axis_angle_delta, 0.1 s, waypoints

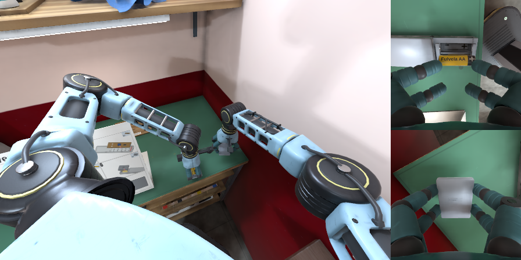R 493 115 61, 0 0 -100, -49 87 0, 43, tips 18 -30 130, 19 29 130, -19 29 131, -19 -30 130. L 337 198 43, 0 0 -100, -69 -73 0, 35, tips 19 27 111, 19 -24 109, -19 -21 108, -19 21 108. Base. Head 31 50. Camera 119 42 627, 54 33 -77, 52 -85 0

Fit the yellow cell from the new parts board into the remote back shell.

right position: 0.0 0.0 0.0; rotation: -0.17 0.34 -0.93 0.9; gripper: 2.8; thumb: 0.0 2.8 -0.9; index: -0.1 -4.4 -2.4; middle: -0.2 -4.3 -2.2; ring: -0.1 4.4 -2.5
left position: 0.0 0.0 0.0; rotation: -0.89 0.11 0.45 0.2; gripper: 2.0; thumb: 0.0 -0.3 -0.1; index: 0.0 0.4 -0.2; middle: 0.0 0.0 0.0; ring: 0.0 0.0 0.0
base: 0.0 0.0 0.0
